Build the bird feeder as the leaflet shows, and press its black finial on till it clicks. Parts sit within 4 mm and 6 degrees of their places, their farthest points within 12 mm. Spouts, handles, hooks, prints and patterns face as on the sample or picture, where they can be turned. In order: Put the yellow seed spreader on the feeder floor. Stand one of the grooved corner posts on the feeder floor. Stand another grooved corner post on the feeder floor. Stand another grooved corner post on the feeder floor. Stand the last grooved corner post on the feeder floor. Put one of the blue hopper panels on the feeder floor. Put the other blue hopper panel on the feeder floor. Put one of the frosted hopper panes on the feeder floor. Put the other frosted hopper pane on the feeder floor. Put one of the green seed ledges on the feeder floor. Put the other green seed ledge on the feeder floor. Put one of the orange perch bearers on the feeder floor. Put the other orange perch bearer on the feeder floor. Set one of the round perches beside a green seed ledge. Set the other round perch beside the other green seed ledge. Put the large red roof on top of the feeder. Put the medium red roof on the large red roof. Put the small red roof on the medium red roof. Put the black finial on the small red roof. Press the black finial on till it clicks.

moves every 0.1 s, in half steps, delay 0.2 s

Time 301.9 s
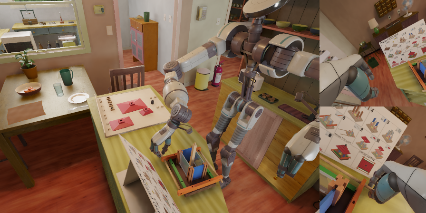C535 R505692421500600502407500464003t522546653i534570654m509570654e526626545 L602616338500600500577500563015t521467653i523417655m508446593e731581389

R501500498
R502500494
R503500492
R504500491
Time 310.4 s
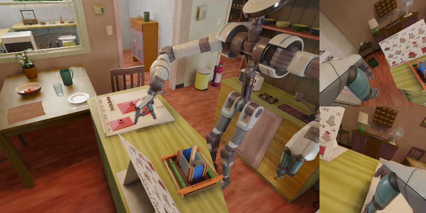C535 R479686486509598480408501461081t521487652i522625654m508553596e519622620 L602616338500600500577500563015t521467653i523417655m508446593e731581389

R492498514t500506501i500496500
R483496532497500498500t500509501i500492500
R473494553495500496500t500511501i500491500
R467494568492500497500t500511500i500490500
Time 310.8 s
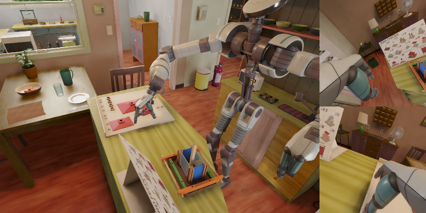C535 R477686490510597479408501461073t521493653i521618654m508554593e520622624 L602616337500600500577500563015t521467653i523417655m508446593e731581389

R464494575492500497500i500490500e519476569
R463492577492498497500t500504498i500489500e519472569
R461490576492498497500t500505500i500489500e521474566
R463496577492500497500t500508500i500489500e522478561
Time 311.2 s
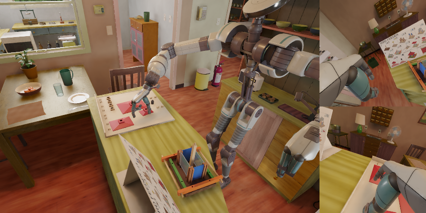C535 R469684506513596473409501460056t522503653i521605654m508554593e524617638 L602616338500600500577500563015t521467653i523417655m508446593e731581389

R461490576492500497500t500510500i500489500
R463492577491498496500t500511500i500495500
R463492577491498496500t500512500i500495500
R463494577492500497500t500511500
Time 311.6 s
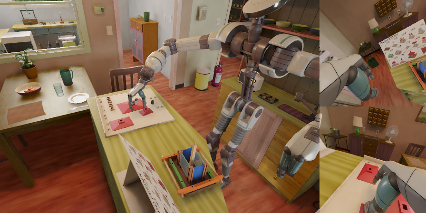C535 R462682523515593468409501459039t522515653i522595655m508554593e529612650 L602616338500600500577500563015t521467653i523417655m508446593e731581389

R461492576492500497500t500501500i500496500m500500499
R461494576492500497500t500508499i501487498m500500497e520476537
R462502574492498497500t500501500i500499500m500501500
R467512568494498498500t500499500i500501500
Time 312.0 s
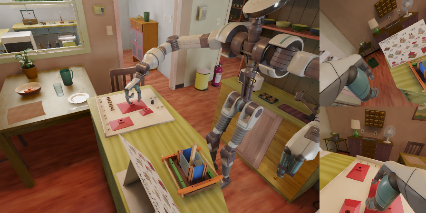C535 R454681537517591463409500459030t521521653i522589654m508554592e534608660 L602616338500600500577500563015t521467653i523417655m508446593e731581389

R479524544497500498500t500500501i499506501m500500502
R489528522498500499500
R496518505
R499506502
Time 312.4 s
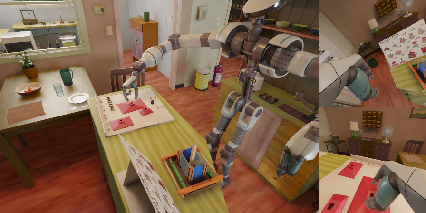C535 R450686548519590460409500457028t521524654i522591655m508554593e536608663 L602616338500600500577500563015t521467653i523417655m508446593e731581389

R500500500
hold
R500502500
R500516500
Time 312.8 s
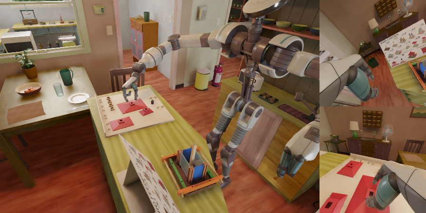C535 R450686548519590460409500458028t522524654i522591655m508554593e536608663 L602616338500600500577500563015t521467653i523417655m508446593e731581389

R500530500
R500536500
R500530500
R500518500
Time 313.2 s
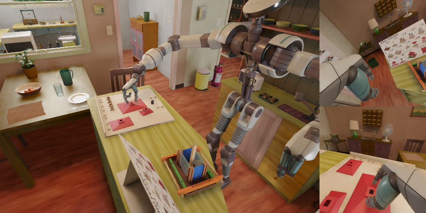C535 R450692548519590460410500457028t522524654i522591655m508554593e536610662 L602616338500600500577500563015t521467653i523417655m508446593e731581389

hold
hold
R501504498t499501499
Rt499504499i500498500
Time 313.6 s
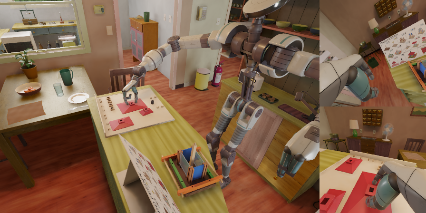C535 R450693548519590460409501458028t522524653i522591655m508554593e536611661 L602616338500600500577500563015t521467653i523417655m508446593e731581389

Rt499506500i500495500
Rt499505500
Ri501494500
Rt500506500i501494500
Ri501494500
Rt499506500i500494500
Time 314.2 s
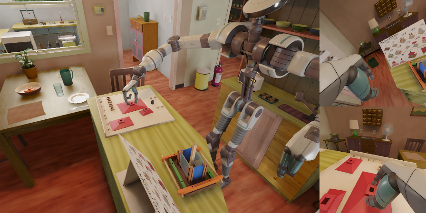C535 R450693548519590460409500458023t522527654i522587655m508554593e536611661 L602616338500600500577500563015t521467653i523417655m508446593e731581389

Rt499507499i500499499
Rt499507499
Rt499508499
hold
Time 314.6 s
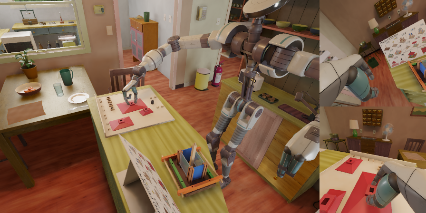C535 R450693548519590461409501458019t523531654i523586655m508554593e536611661 L602616338500600500577500563015t521467653i523417655m508446593e731581389

Ri499500500
Ri500496499
Rt500514496i502486497m500500497
Rt501524493i504476494m500499496
Rt501527492i504474493
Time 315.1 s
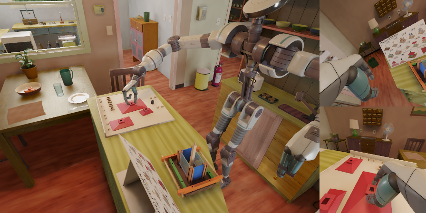C535 R450692548519590461410501457017t523533654i523586655m508554593e536611661 L602616338500600500577500563015t521467653i523417655m508446593e731581389

R500502500t501526492m500500496
R500488500m500500496
R500468500m500500496
R501438496t501523493i503478494m500500496e502472511
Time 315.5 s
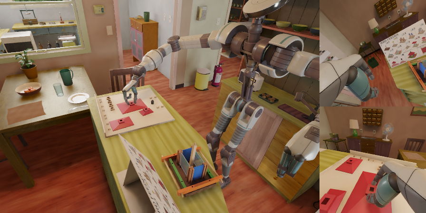C535 R450691548519590461409501458015t522534653i523585655m508554586e536611661 L602616338500600500577500563015t521467653i523417655m508446593e731581389

R506420492500498500500t501516496i502484496m501500496e500466510
R513406480500494500500t501517496m501500496e498468509
R522408467498490499500t502520495i503481495m500500496e494476501
R529416447498486499500t502522493i503478494m500501497e487482490
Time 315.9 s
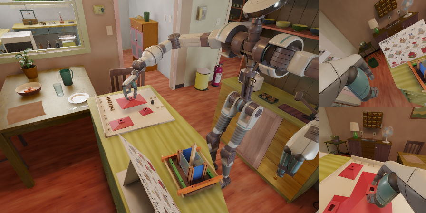C535 R451676546519590461410500456015t522534653i522585655m509554582e536604664 L602615338500600500577500563015t521467653i523417655m508446593e731581389

R537424433500482500500t503525492i504476493
R547446420501478498500t503526492i504475493m500502499
R549458414500476500500
R552472409500476500500
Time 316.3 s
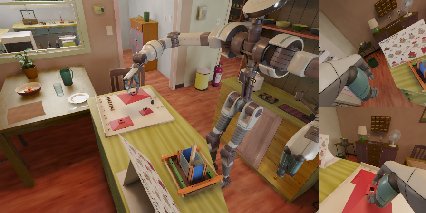C535 R460659530525590464418500443016t522534653i523585655m509555579e533602660 L602616338500600500577500563015t521467653i523417655m508446593e731581389

R554478408498476499500e468508446
R556480407498474499500e467506443
R555482409500474500500e468508439
R556484407500476500500e467510433
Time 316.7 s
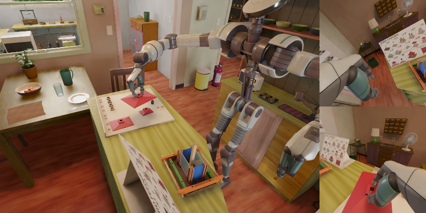C535 R472654510532590469430500429016t522534653i523585655m509556579e526604649 L602616338500600500577500563015t521467653i523417655m508446593e731581389

R555482406498476499500e468510429
R555482406498474499500e469510425
R554480408500474500500e471508421
R556480407500476500500e474506418
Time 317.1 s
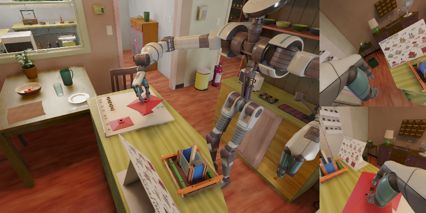C535 R484650489537589476445500417016t522534653i523585655m509556579e519606633 L602616338500600500577500563015t521467653i523417655m508446593e731581389

R556482407500476500500e477506413
R556482407500476500500e480504410
R555482406498476499500e482502407
R556484407498476499500
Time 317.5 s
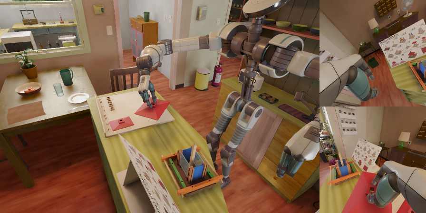C535 R495647472541590482459501409016t522534653i523585655m509556579e513607614 L602616338500600500577500563015t521467653i523417655m508446593e731581389

R556482407500476500500
R556480407500476500500
R556480407499476502500e497494393
R556482407499476502500e503490392
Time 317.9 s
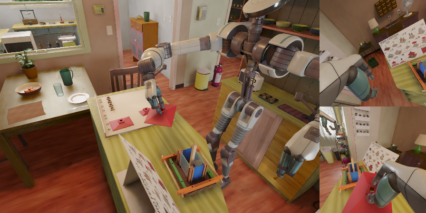C535 R507643452544589490477501403016t522534653i523585655m509556579e511608592 L602616338500600500577500563015t521467653i523417655m508446593e731581389

R556480407500476500500e508490389
R556482407500476500500e513492385
R556484407500476500500e520492386
R556480407499476502500e527488383
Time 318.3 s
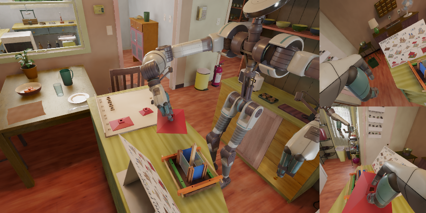C535 R521639429545589500498501400016t522534653i523585655m509556579e513606568 L602616338500600500577500563015t521467653i523417655m508446593e731581389

R558478406499476502500e534484381
R558482406498476499500e542482379
R556484407500476500500e551480378
R553488412499478502500e559478384
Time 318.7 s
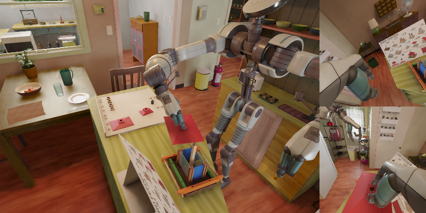C535 R532635411545589507514501401016t522534653i523585655m509556579e520603542 L602616338500600500577500563015t521467653i523417655m508446593e731581389

R549500424499480502500e555472399
R532516454499488502500e533474439
R512528481499496502500e512486477
R498520499e498496496
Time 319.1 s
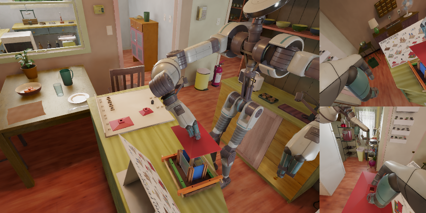C535 R542635396543589514529501404016t522534653i523585655m509556579e531597521 L602616337500600500577500563015t521467653i523417655m508446593e731581389

hold
hold
R500498500500500500500
hold
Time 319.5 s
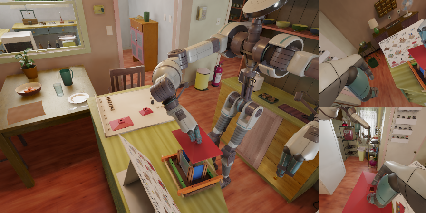C535 R541638396543589514529501404016t522534653i523585655m509556579e531597521 L601616338500600500577500563015t521467653i523417655m508446593e731581389

R501502498
R499504502
R498508503e498494503
R498512503e496490502
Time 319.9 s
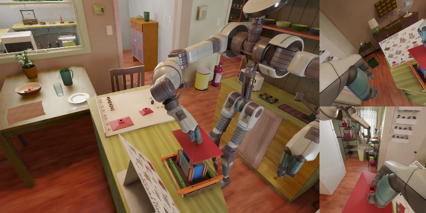C535 R541638395543589514529501404016t522534653i523585655m509556579e531597521 L602616337500600500577500563015t521467653i523417655m508446593e731581389

R499510502e497492500
R500512500e499498502
R500508500t504525492i504475492
R500510500
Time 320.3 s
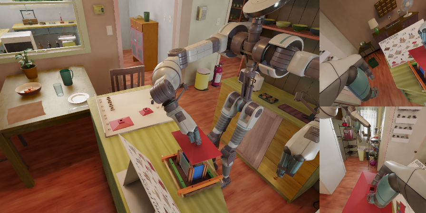C535 R541641396543589514529501404016t522534653i523585655m509556579e531596521 L602616338500600500577500563015t521467653i523417655m508446593e731581389

R499508502
hold
hold
R500498500501500498500
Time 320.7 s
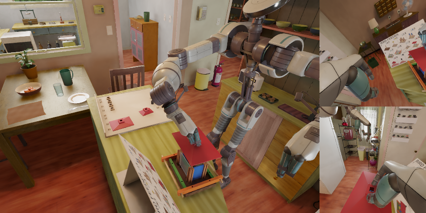C535 R541642396543589514529501404016t523534653i523585654m509556579e531596522 L602616338500600500577500563015t521467653i523417655m508446593e731581389

hold
hold
R501514498499498502500
R500530500499494502500
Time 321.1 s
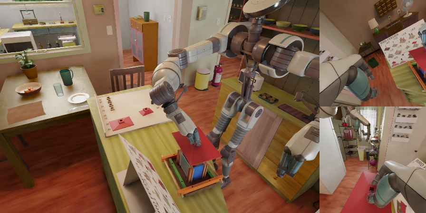C535 R541642396543589514529501404016t523534653i523585654m509556579e531596521 L602616338500600500577500563015t521467653i523417655m508446593e731581389

R500546500
R501556498
R500560500e507526498
R500556500
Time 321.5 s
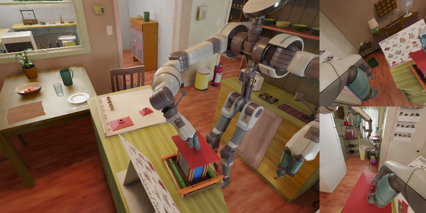C535 R541653396542589515532501405016t523534653i523585654m509556579e533602520 L602616337500600500577500563015t521467653i523417655m508446593e731581389

R500542500
R500530500
R500520500
R502514501
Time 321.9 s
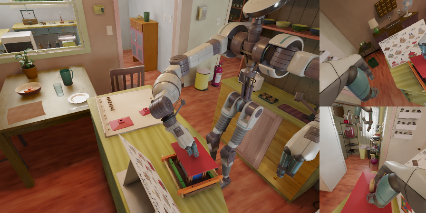C535 R541661396542589515532501405016t523534653i523585654m509556579e535606519 L602616338500600500577500563015t521467653i523417655m508446593e731581389

hold
R500502500
hold
hold
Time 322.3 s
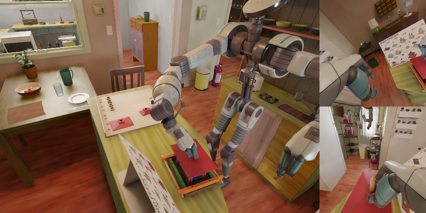C535 R541663396542589515532501405016t523534653i523585654m509556579e535607519 L602616338500600500577500563015t521467653i523417655m508446593e731581389

Rt501519495i503481495
Rt500507499i501493499
Rt500499500i500501500
hold
Ri500501500
Rt500499500
Rt500497500i499502500
Rt500492500i499506500m500499504
Rt499492500i499507500m500500507
Rt499495500i500503500m500500507
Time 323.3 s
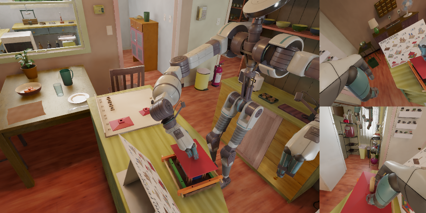C535 R541663396542589515532501405021t523530654i522588655m509556579e535607519 L602616338500600500577500563015t521467653i523417655m508446593e731581389

Rt499499500i500499500m500500508
Rm500499506
Rm500499506
Ri500499500m500500503
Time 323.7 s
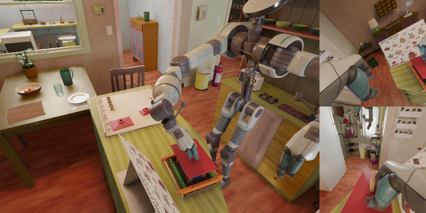C535 R541663396542589515532501405029t522524654i522592655m509555589e535607519 L602616338500600500577500563015t521467653i523417655m508446593e731581389

R497498500
R494486498
R486468495
R478448493
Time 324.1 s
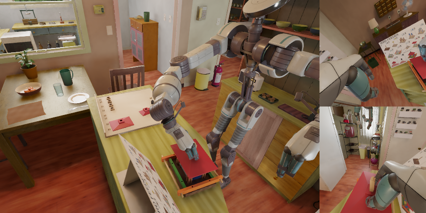C535 R540662396542589515532501405028t522524654i522591655m509555592e535607519 L602616338500600500577500563015t521467653i523417655m508446593e731581389

R467440498500504500500e494460495
R449458525500514500500e466472539
R429484555500524500500e438494586
R418508576500530500500e429510612
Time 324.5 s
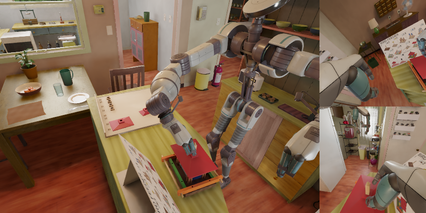C535 R533651396543590513527501404028t522524654i522591655m509555592e532600521 L602616337499600500577500563015t521467653i523417655m508446593e731581389

R419520582498534499500e436514619
R420520580498534499500e447510618
R424524578501532498500e458508611
R428528576501532498500e464510605
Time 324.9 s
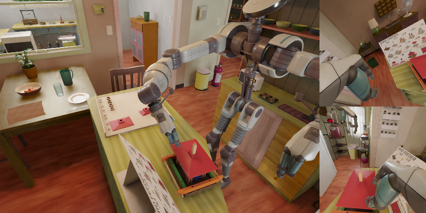C535 R516654413544590502503501400028t522524654i522591655m509555592e519602546 L601615338499600500577500563015t521467653i523417655m508446593e731581389

R426526577500534500500e471504603
R422522579500534500500e478498601
R423524580500532500500e482498594
R425528581500532500500e486500589
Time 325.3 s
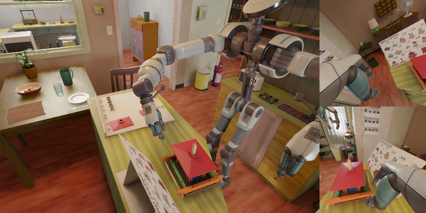C535 R500659429543590491478501402028t522524654i522591655m509555592e512602568 L602615337499600500577501563015t521467653i523417655m508446593e731581389

R424524578500532500500e491494586
R426522577500532500500e495492581
R427526578500532500500e497494575
R424526578500534500500e499492572
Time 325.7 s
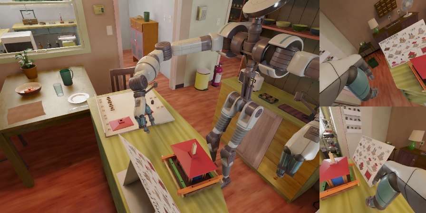C535 R485664445541589482458501409028t522524654i522591655m509555592e510602587 L602615338499600500577500563015t521467653i523417655m508446593e731581389

R423522577500534500500e501488566
R426526577500532500500e502490561
R427528578502532501500
R427526578502534501500
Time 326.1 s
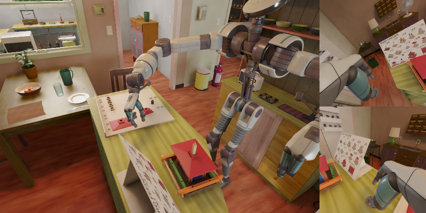C535 R469670461535589472436501423028t522524654i522591655m509555592e510600601 L602616338499600500577500563015t521467653i523417655m508446593e731581389

R426522577499534502500
R426526577500532500500e507492540
R428528576502532501500e505490534
R432528569502530501500e506496529
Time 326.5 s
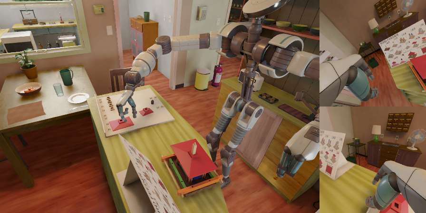C535 R453675478527589464419500441028t522524654i522591655m509555592e511599612 L602616338500600500577500563015t521467653i523417655m508446593e731581389

R443538560502526501500e504508521
R463538537502518501500e504512508
R484534515e504514498
R499524502e501510496
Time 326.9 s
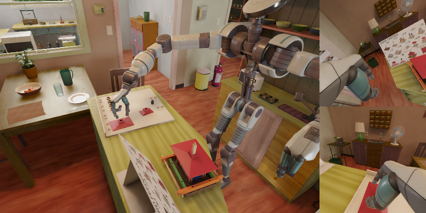C535 R438683493518590459408500460028t522524654i522591655m509555592e512600617 L602616338500600500577500563015t521467653i523417655m508446593e731581389

hold
R500500500
hold
hold
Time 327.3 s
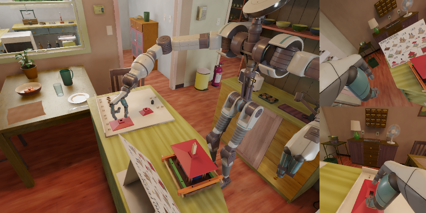C535 R438686493518590460408500460028t522524654i522591655m509555592e512601616 L602616337500600500577500563015t521467653i523417655m508446593e731581389

hold
R500514500
R500528500
R500538500
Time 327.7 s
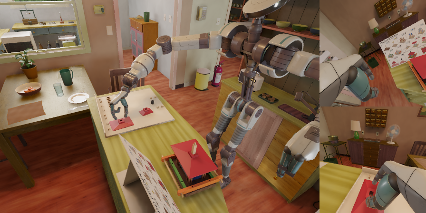C535 R438687493517590460408500460028t522524654i522591655m509555592e513602616 L602616338500600500577500563015t521467653i523417655m508446593e731581389

R498532499
R500520500
R500506500
Rt499501500
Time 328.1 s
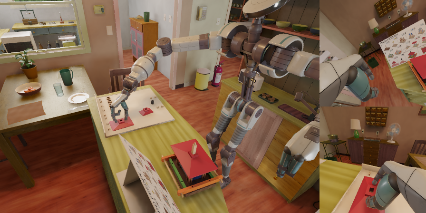C535 R438693493518590460408500460028t522524654i522591655m509555592e513605614 L602616338500600500577500563015t521467653i523417655m508446593e731581389

hold
Rt499503500i500498500
Rt499506500i501494500
hold
Rt499507499i501494500
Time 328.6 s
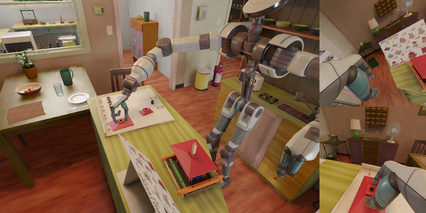C535 R438693493518590460408500460028t522525654i522591655m509555592e513605614 L602616338500600500577500563015t521467653i523417655m508446593e731581389

Rt499507499i500494500
Ri500494500
Rt499505500i500493500
Rt499500500i501492500
